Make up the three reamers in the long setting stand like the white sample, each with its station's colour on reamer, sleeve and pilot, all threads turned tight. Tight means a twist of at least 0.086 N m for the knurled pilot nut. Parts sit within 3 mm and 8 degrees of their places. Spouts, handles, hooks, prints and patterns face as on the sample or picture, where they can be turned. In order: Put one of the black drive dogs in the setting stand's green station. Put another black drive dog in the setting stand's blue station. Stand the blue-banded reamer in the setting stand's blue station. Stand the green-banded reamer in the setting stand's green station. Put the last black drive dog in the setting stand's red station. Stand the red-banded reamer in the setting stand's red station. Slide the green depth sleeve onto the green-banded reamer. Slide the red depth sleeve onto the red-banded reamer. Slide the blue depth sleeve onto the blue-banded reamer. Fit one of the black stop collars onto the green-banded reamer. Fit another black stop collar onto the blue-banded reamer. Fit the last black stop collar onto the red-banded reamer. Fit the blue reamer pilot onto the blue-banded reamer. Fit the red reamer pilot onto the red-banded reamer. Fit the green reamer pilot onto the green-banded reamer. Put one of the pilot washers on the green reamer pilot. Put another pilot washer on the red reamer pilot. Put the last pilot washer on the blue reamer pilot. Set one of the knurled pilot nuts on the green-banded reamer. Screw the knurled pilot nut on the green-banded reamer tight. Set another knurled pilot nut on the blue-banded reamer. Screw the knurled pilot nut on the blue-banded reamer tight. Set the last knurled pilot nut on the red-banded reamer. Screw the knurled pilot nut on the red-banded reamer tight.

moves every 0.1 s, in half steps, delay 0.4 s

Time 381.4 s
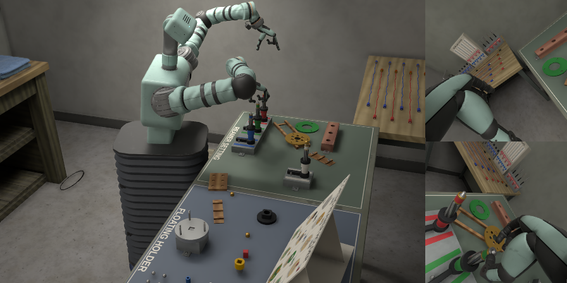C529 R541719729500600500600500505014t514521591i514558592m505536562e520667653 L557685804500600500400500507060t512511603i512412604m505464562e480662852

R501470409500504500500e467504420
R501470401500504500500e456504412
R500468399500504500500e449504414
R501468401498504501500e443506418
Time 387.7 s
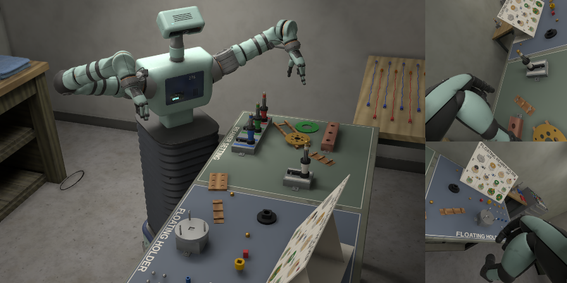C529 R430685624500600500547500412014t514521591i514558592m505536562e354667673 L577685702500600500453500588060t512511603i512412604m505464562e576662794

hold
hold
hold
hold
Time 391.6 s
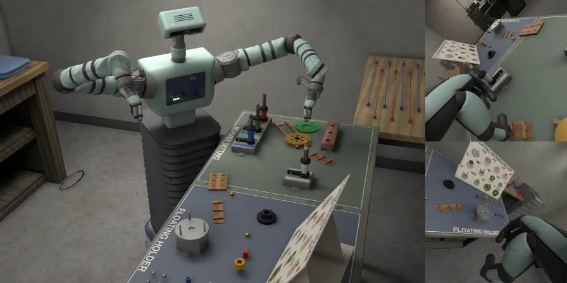C529 R427685625500600500545500411014t514521591i514558592m505536562e353667674 L588727690500600500541500591014t514480591i514443591m505464562e584675780

L516552490499534498500e502556454
L511540493499526498500e501548463
L505524497500518500500e497534474
L502510499e496518486
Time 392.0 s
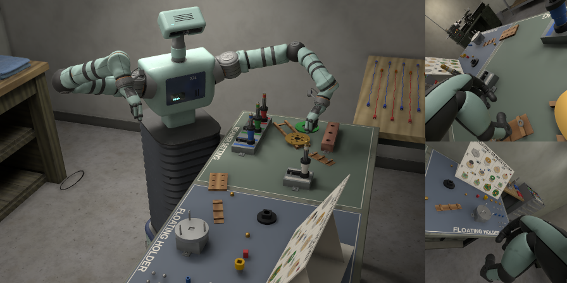C529 R427685625500600500545500411014t514521591i514558592m505536562e353667674 L592740688500600500564500577013t514479590i514443591m505464562e585683770

Le498504492
hold
hold
L499498502
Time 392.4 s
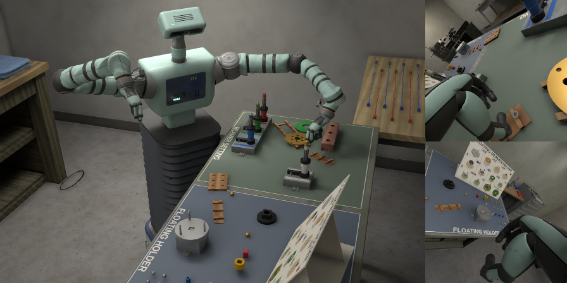C529 R427685625500600500545500411014t514521591i514558592m505536562e353667674 L595748686499600500577500564013t514479590i514443591m505464562e585691764

hold
L498506501
L496520499e499522496
L494530500e500534494
L496534499e498534494
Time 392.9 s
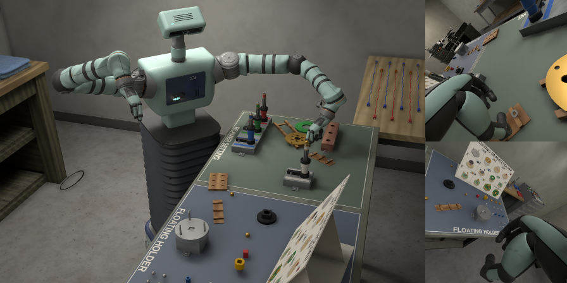C529 R427685625500600500545500411014t514521591i514558592m505536562e353667674 L595748686500600500577500564013t514479590i514443591m505464562e585690764

L496532501e498532494
L499528502e497528497
L499520502e497522497
L498514501e497518497
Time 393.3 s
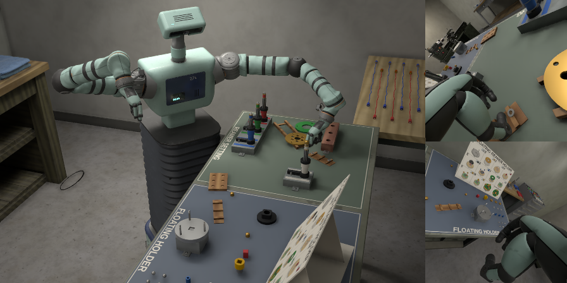C529 R427685625500600500545500411014t514521591i514558592m505536562e353667674 L594754685500600500577500564013t514479590i514443591m505464562e585696763

L498508501e497514497
hold
hold
hold
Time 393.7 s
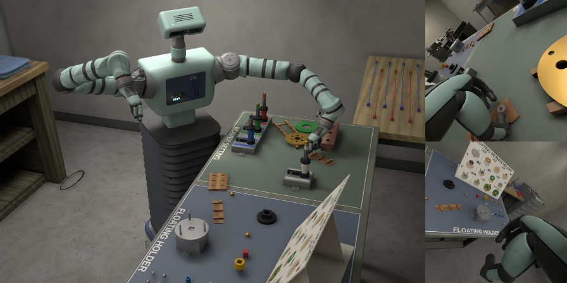C529 R427685625500600500545500411014t514521591i514558592m505536562e353667674 L594760686500600500577500564013t514479590i514443591m505464562e585701763

Lt500495500i500505500
hold
hold
Li501505500
Li501505500
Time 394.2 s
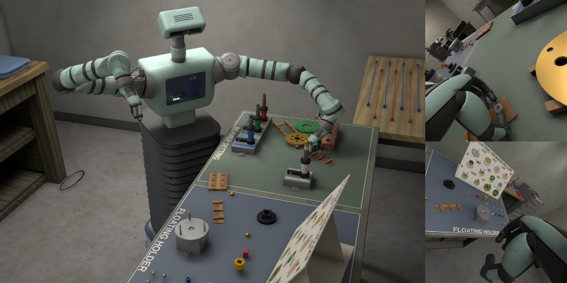C529 R427685625500600500545500411014t514521591i514558592m505536562e353667674 L594761685500600500577500564013t514479590i514443591m505464562e585701763

Lt501498500i501505500
Lt500498500i500505500
Lt500497500i500505500
L499498502t500501499i500501499
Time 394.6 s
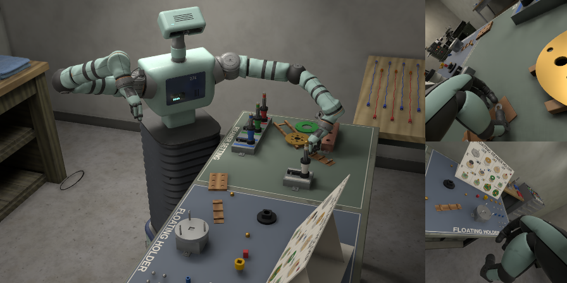C529 R427685625500600500545500411014t514521591i514558592m505536562e353667674 L594761685500600500577500564006t514474590i515448592m505464562e585701763

Lm500500499
hold
Lt500498499i500502499
Lt500498500m500499499
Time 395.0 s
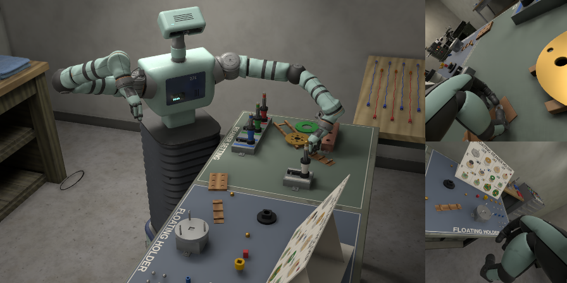C529 R427685625500600500545500411014t514521591i514558592m505536562e353667674 L594761685500600500577500564003t514474591i515452593m505464562e585701763

hold
L499496502
hold
hold
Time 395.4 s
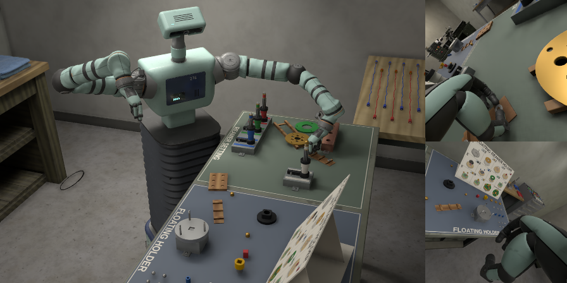C529 R427685625500600500545500411014t514521591i514558592m505536562e353667674 L594761685500600500577500564004t514474590i515452592m505464561e585701763

hold
L499490502
L498482501
L494472502
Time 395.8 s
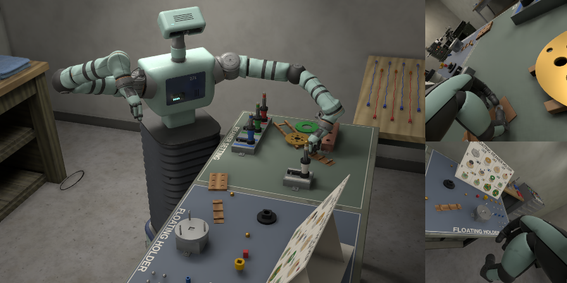C529 R427685625500600500545500411014t514521591i514558592m505536562e353667674 L594761685500600500577500564004t514474591i515452592m505463560e585701763

L488464501
L466452497500498500500
L440444493500496500500
L426438493500496500500
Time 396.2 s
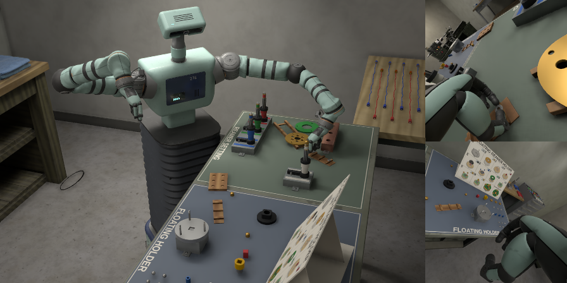C529 R427685625500600500545500411014t514521591i514558592m505536562e353667674 L594759685500600500577500564004t514474591i515452592m505463560e585701763

L415430491500496500500
L411428490500496500500
L413430490501496502500e497460497
L413430490499496502500e496462493
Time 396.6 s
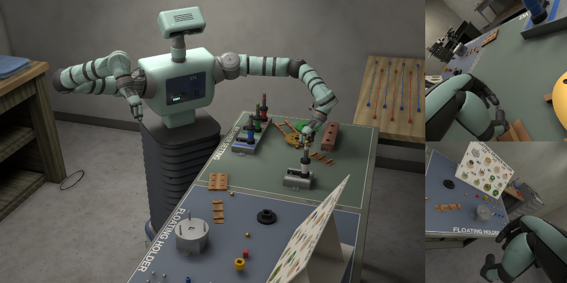C529 R427685625500600500545500411014t514521591i514558592m505536562e353667674 L583746684500600500575500566004t514474591i515452592m505463560e586694768

L413428490499496502500
L413428490501494502500
L413428490
L413428492501496502500
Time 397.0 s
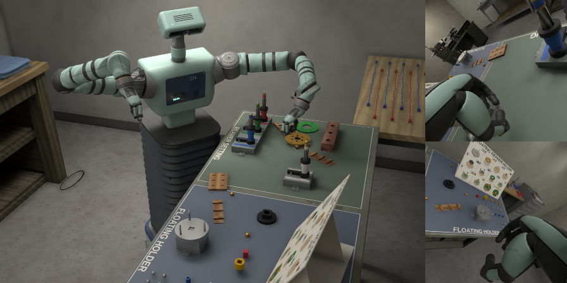C529 R427685625500600500545500411014t514521591i514558592m505536562e353667674 L566733681501600500573499568004t514474591i515452592m505463560e586687768

L417432493500496500500
L436448494498496501500
L458464497
L479480499
